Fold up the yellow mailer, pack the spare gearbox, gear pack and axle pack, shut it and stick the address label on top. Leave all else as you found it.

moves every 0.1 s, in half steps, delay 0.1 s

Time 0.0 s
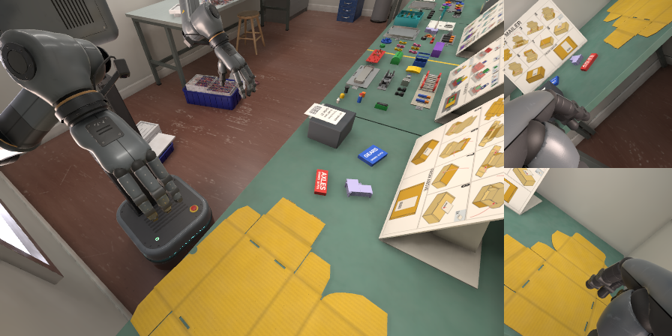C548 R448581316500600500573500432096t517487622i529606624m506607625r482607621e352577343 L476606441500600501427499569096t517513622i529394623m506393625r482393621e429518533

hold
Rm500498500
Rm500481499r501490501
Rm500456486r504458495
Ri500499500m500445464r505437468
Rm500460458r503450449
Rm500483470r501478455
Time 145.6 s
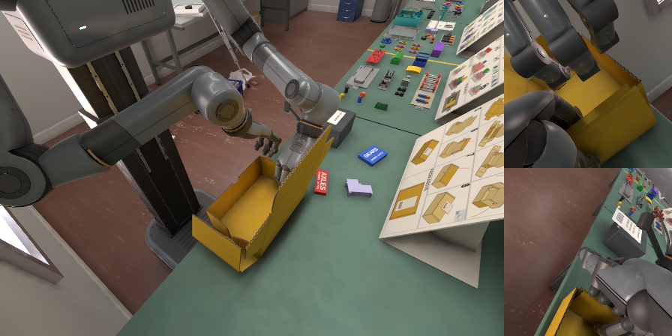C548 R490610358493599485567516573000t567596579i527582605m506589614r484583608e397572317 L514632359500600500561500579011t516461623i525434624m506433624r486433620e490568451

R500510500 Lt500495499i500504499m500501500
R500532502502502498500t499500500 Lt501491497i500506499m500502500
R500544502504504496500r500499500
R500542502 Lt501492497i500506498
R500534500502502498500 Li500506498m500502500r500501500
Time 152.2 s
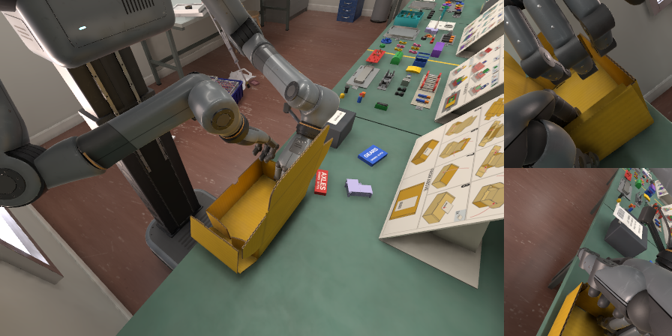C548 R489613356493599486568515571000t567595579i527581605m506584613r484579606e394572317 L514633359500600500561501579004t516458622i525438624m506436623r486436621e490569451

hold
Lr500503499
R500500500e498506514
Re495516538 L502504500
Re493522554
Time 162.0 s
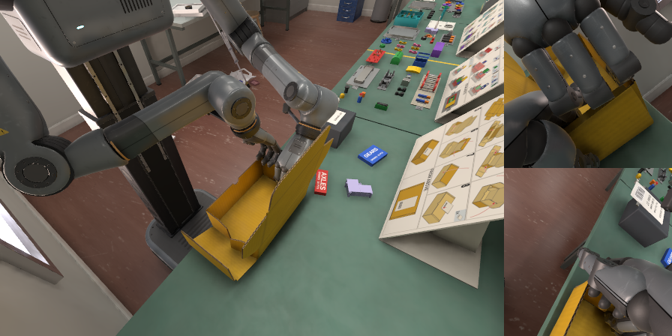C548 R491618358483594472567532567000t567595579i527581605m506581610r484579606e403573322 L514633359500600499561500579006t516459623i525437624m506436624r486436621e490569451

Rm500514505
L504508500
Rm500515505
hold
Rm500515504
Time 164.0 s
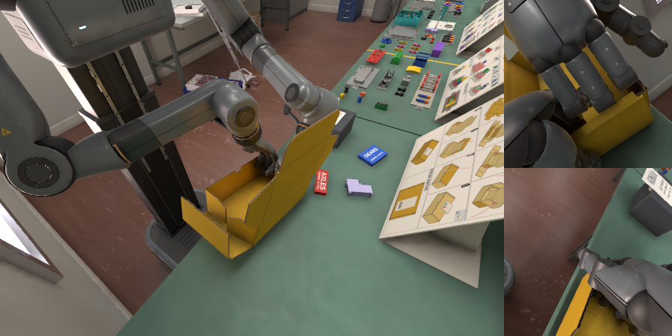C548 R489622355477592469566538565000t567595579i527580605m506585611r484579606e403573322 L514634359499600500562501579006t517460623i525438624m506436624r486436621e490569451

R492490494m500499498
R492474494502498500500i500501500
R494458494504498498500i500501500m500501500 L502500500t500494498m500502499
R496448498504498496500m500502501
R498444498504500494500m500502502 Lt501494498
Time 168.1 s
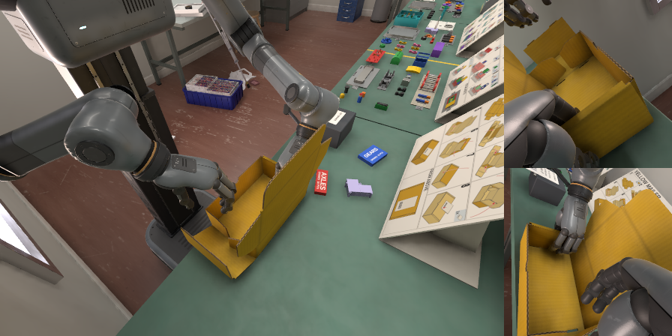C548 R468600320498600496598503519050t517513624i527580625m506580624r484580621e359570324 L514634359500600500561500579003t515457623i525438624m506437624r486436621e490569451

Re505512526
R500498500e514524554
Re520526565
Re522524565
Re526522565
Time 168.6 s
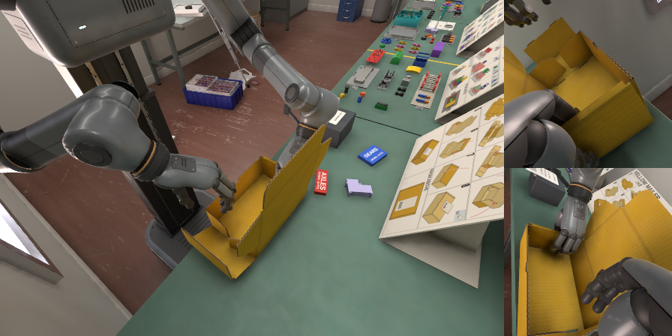C548 R468600320498600496598502519050t517513624i527580625m506580624r484580621e362573333 L514634358500600500561500579003t515457623i525438624m506437624r486436621e490569451

Re524516557
hold
hold
R498500494500502498500
R485496460504514492500
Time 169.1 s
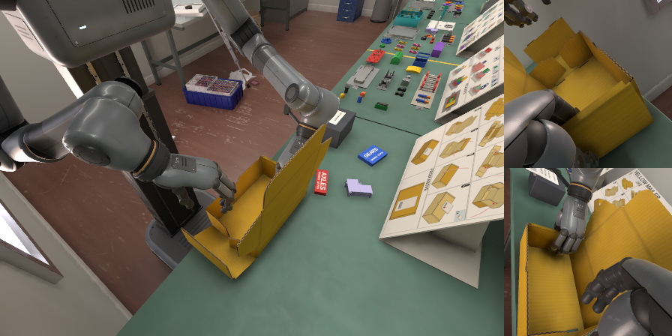C548 R468600320498600496598502519050t517513624i527580625m506580624r484580621e366577344 L514634359500600500561500579003t515457623i525438624m506437624r486436621e490569451

R470496423506524488500
R460508411506524488500e476494513
R452524413504522488500e476494515
R452542427502514490500e472490511
R456558441500506492500e472490507 Lm500507498r500507498
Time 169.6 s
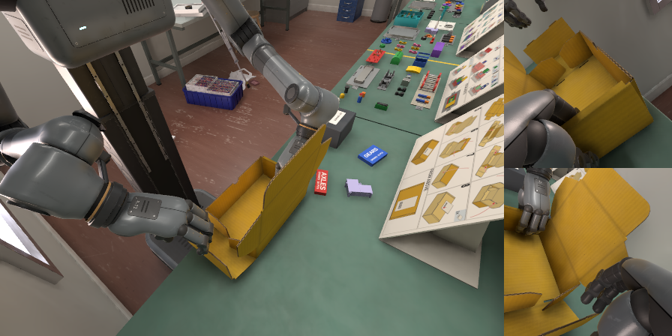C548 R458603299508600500600492500050t517513624i527580625m506580624r484580621e361575347 L514634358500600500561500579003t515457623i525438624m506437624r486436621e490569451

R473572467498500494500e482492507
R492576492498494494500e492496506
R515548518500484490500
R531512535500474488500
R533492535500470486500
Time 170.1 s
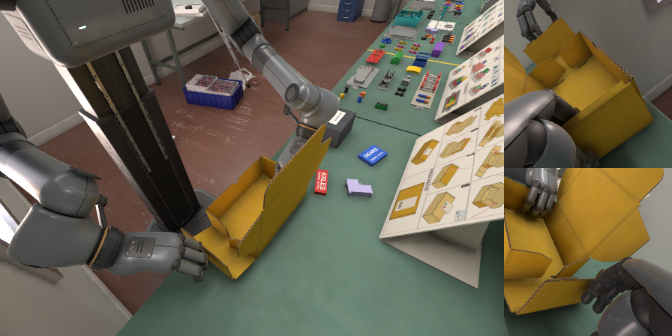C548 R456619296516599501598484507050t517513624i527580625m506580624r484580621e357574347 L514634358500600500561500579003t516458623i525438624m506437624r486437621e490569451

R527488527502468486500
R523490521506468484500
R520494515508468484500
R520496515508468484500
R522498513508470482500
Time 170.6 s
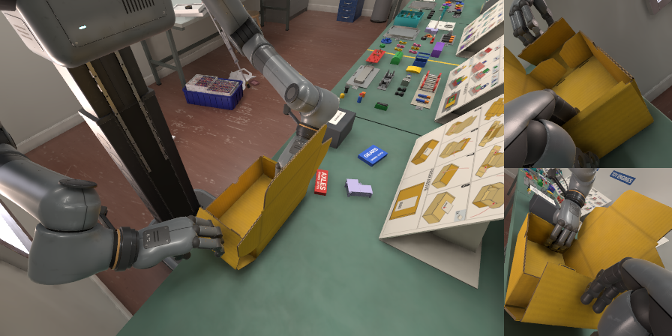C548 R464616303529595514587467537050t517513624i527580625m506580624r484580621e359573336 L514634358500600500561500579003t516458623i525438624m506437624r486437621e490569451

R520498513508472482500
R520500515508470482500
R522502515510470482500
R524504513514472484500
R526506511514472484500
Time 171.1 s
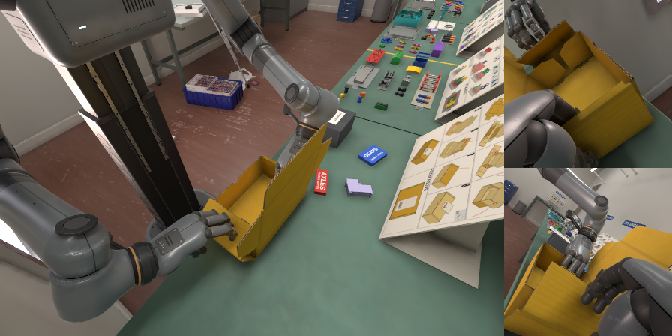C548 R470616308539586533567449555050t517513624i527580625m506580624r484580621e368574327 L514634359500600500562500579003t516458623i525438624m506437624r486437621e490569451

R528510513514474484500
R531516519518478483500
R535522525518482483500
R531524527508490492500
R523522525494496506500
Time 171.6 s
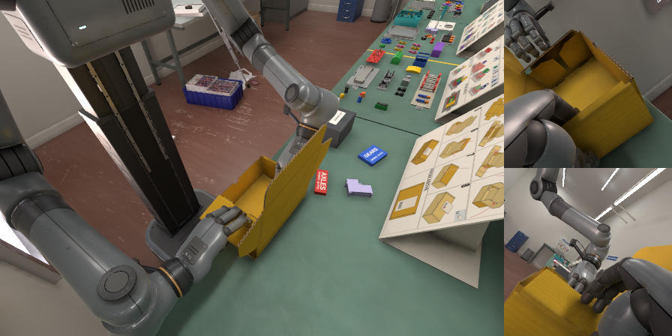C548 R479620313543574551547433557051t517513624i527580625m506580624r484580621e381574322 L514634358500600500561500579003t516458623i525438624m506437624r486437621e490569451

R513514518482500515500
R510508514473502521500t500501500m500499500
R506508512471502523500i500499500
R508508510473500523500t500502500
R508510508473500523500m500499500
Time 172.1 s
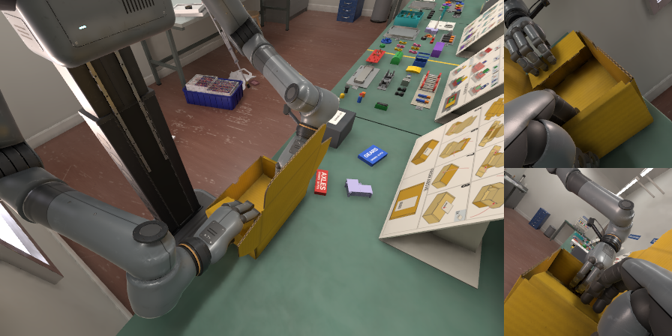C548 R481624317528589535557455569051t517513623i527580625m506580625r484580621e382574322 L514634359500600500561500579003t516458623i525438624m506437624r486437621e490569451

R506512506473500519500
R504508504484500512500
hold
hold
R498502498498500502500t500505500i500497500m500498500r500497500
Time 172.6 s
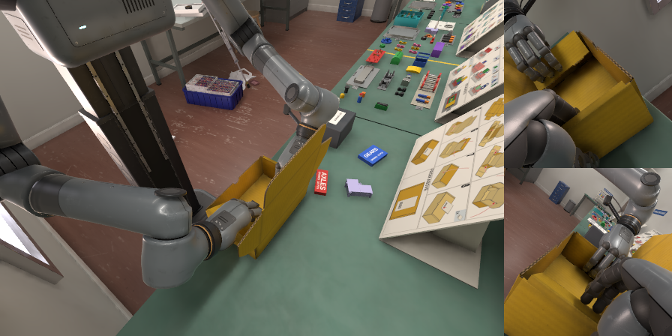C548 R482626318517596521561473574050t517513623i527580625m506580625r484580621e382574321 L514634359500600500561500579003t516458623i525438624m506437624r486437621e490569451

R498504496494500506500t500507500i500496500r501494500
R500506496492500506500m500498500
R500508496494500504500t500506499i500496499m500497499r500496500
R498508498494500504500t500506499i500495499r500497500
R498508498494500506500m500497500r500497500 L500500500
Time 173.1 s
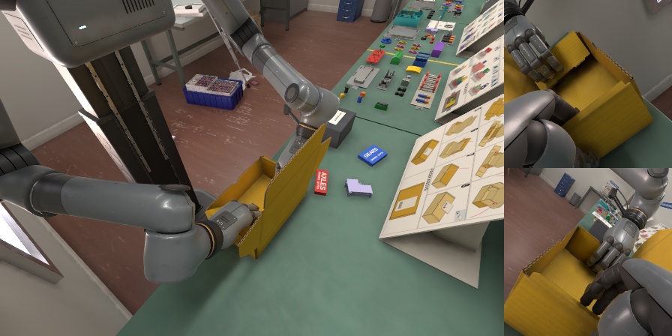C548 R482627316513598515562480576041t517519623i526576624m506577624r485574621e382573320 L514634359500600500561500579003t516458623i525438624m506437624r486437621e490569451

R498508498494500506500t501506500i500496500
R498510498494500506500t501507499i500496500m500497500r500498499
R498508498494500504500t501507500i500495500m500497500r500498499
R498508496494500504500t500507499i500494499m500496500r500498500
R496506496494500506500t500507499i500493499m500496500r500498500
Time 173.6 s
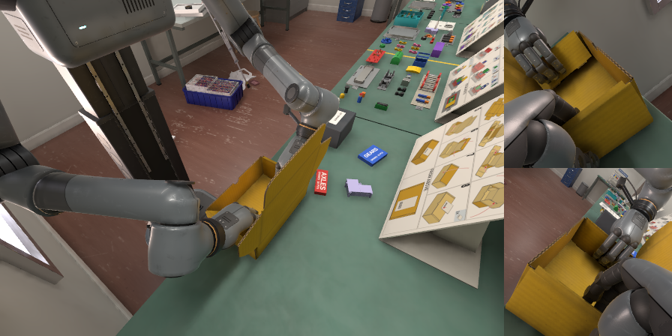C548 R481629316508599510563487577031t517525623i526572624m506573624r485571621e382573319 L514634359500600500561500579003t516458623i525438624m506437624r486437621e490569451

R496506496494500506500t500508498i500492498m500495499r500499500
R498506496494500504500t500508499i499492499m500495499r500499500
R498508496494500506500t501508499i499492499m500495499r500499500
R496508496494500506500t501508498i499491498m500495499
R496510496494500506500t501510498i499490498m500494499r500498500e502504506
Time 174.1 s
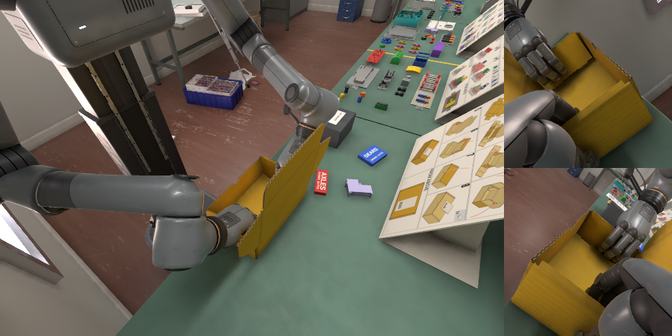C548 R480630315503600504563494577022t517530622i525568624m506569624r485569621e383573319 L514634359500600500561501579003t516457623i525438624m506437624r486437621e490569451

R496510494494500506500t501510498i499489498
R494510494494500506500t501510498m500494499r500498500 Lt507470484r500507497
Rt501511497i499489497m500493498r500498500
Rt501511497i499488497m500493498r500498500
Rt501512496i499487496m500493498r500498500
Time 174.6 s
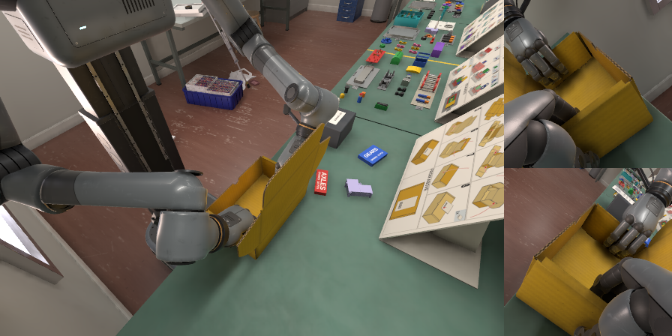C548 R480631314500600500563500577014t517535622i525565624m506566624r486567621e384573319 L514634359500600500562500579003t516457623i525438624m506437624r486437621e490569451

Rt501513496i499487496m500493498r500498499
Rt501514496i499487496m500492498r500497499
Rt501515495i499486496m500492497
R498506498t502516494i499485495m500491497
Rt502517494i499485495
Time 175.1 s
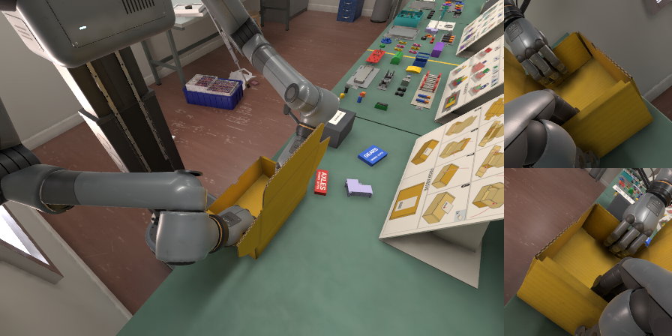C548 R479631314500600500563500577011t516536621i525563624m506564624r486564620e384573319 L514634359500600500562500579003t516457623i525438624m506437624r486437621e490569451

Rt502518493i499484494m500491496r500498500
hold
Rt503520492i499483494m500490496r500498500
Rr500497499
hold
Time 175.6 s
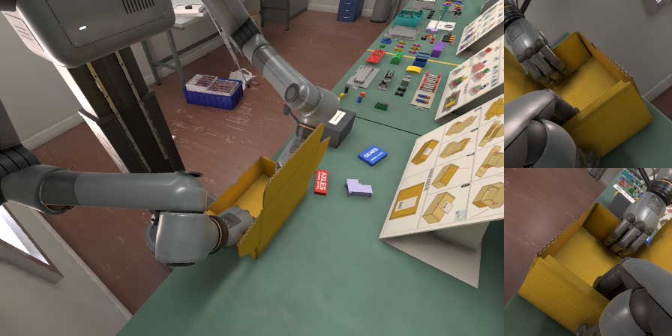C548 R479632314499600500563501577006t516538621i525561624m506562623r486563620e384573319 L514634359500600500562500579003t516457623i525438624m506437624r486437621e490569451

Rt503520492i499484493m500491496r500497499 Lt505473487i499517494m500506498r500506498
Rt503521491i499483493 Lt502487495i500508498m500503499r500503499
Rt503523491i499482493m500490496 Lt500501500i500499500m500499500r500499500
Rt504523490i499481492m500489495
Lt500501500i500498500m500498500r500498500
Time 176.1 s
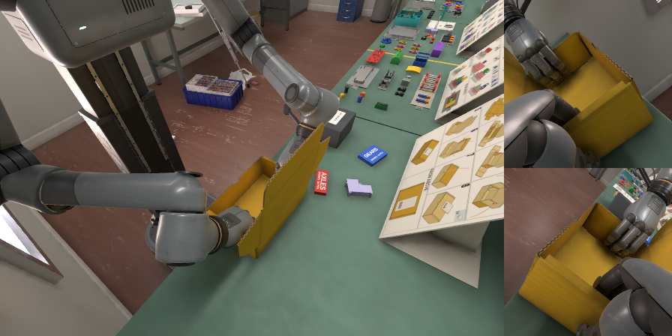C548 R479632314499600500563501577005t516539621i525560624m506561624r486562620e384573319 L514634359500600500562500579007t516460623i525436624m506436624r486436621e490569451

Lt500501500i500498500m500498500r500498500
Lt500503500i500497500m500496500r500496500
Lt501517500i501490500m500491500r499491500
Lt501521500i501485500m500486500r499489500
Lt501521500i502484500m500486500r499488500
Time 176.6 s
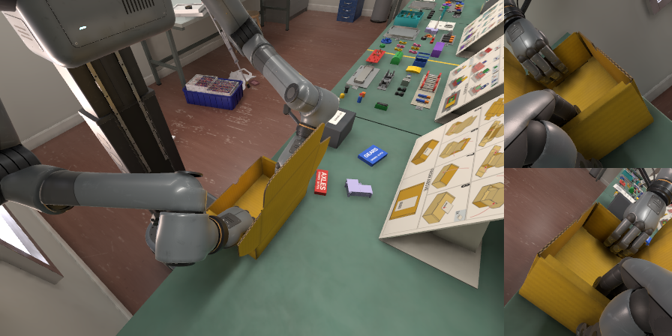C548 R479632314499600500563501577005t516539621i525560624m506561624r486562620e384573319 L514634359500600500561500579031t517474624i526426624m506426625r485426621e490569451

Li501491500m500492500r499491500
Li500498500m500498500r500496500
Li500502500m500502500r500501500
Li500503500r500501500
Lr500501500
L500484500
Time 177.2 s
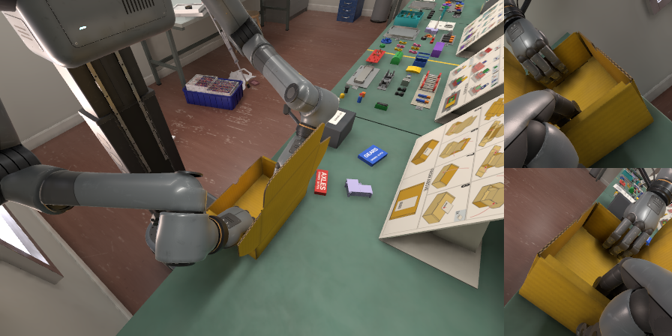C548 R479632314499600500563501577005t516539621i525560624m506561624r486562620e384573319 L514634359500600500561500579050t517486623i527419624m506419625r484420621e490569451

Rt504522491m500489495r500497499 L500462500
L498440500
L494424500
L494416500
L492414500
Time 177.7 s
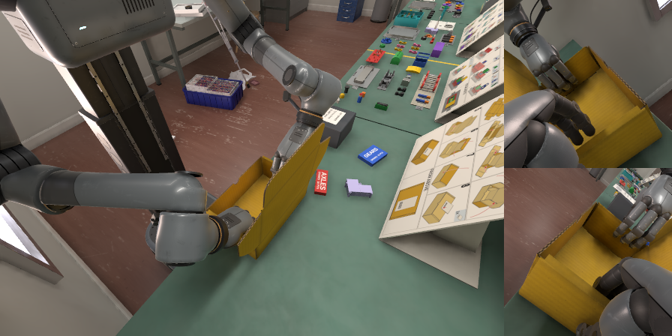C548 R479632314499600500563501577005t516539621i525560624m506561624r486562620e384573319 L514622359500600500561500579050t517486623i527420624m506420625r484420621e491567454

L496440500
L498478500
hold
hold
hold
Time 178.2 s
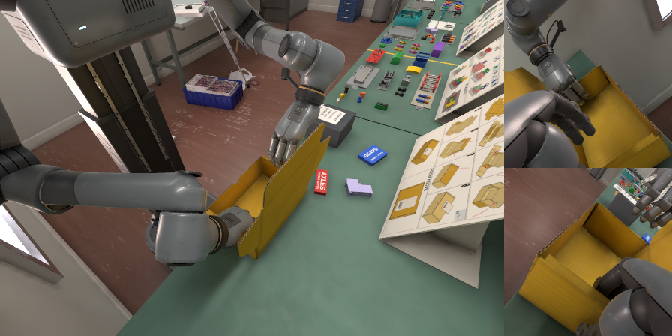C548 R479632314499600500563501577005t516539621i525560624m506561624r486562620e384573319 L512609359500600500561500579050t517486623i527420624m506420625r484420621e493565456

hold
L502500500
L502500498
Rt503521491m500488494r500497499 L502502498
hold
hold
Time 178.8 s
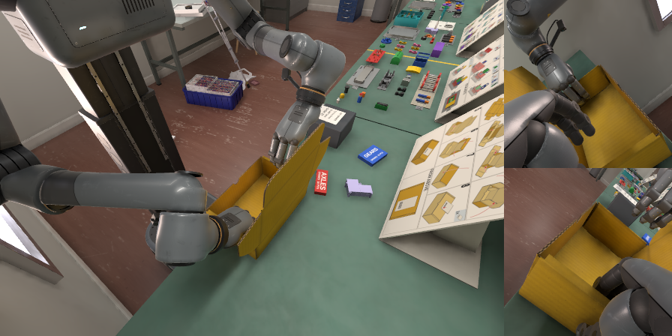C548 R479632314499600500563501577005t516539621i525560624m506561624r486561620e384573319 L513609358500600500561500579050t517486623i527420624m506420625r484420621e493565455

L464494485504498494500e488510492
Rt503515495i499487495m500490495 L429488468510496488500e481516481
Rt502510497i500490496m500492496r500499500 L415486460512494486500
Rt502507498i500492497m500493496 L415486460512494486500
Rt502506498m500494497 L415488462510494488500
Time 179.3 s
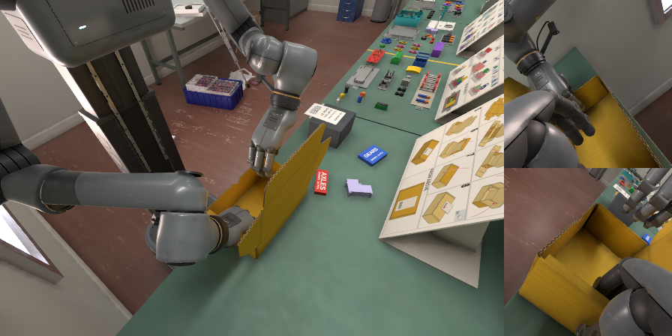C548 R479632314499600500563500577006t516538622i525560624m506560623r486561620e384573319 L496607351509599509558488581050t517486623i527420624m506420625r484420621e490569450

Rt501506499i500493498 L417488462510494488500
Rt501505499i500494498m500495498r499500500 L423492460514496486500
Rm500496498 L429500456516498486500
R498502498 L439510452520498485500
Rm500496499 L453516457522498485500
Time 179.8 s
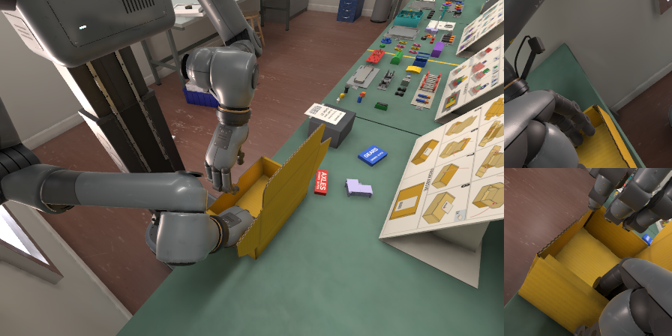C548 R479632314499600500563500577007t516536622i525560624m506560623r486561620e384573319 L476606340522595524552468579050t517486623i527420624m506420625r484420621e488571432

Ri500495499 L475512473514500490500
Ri500495499r500501501
Rt501505499
hold
hold
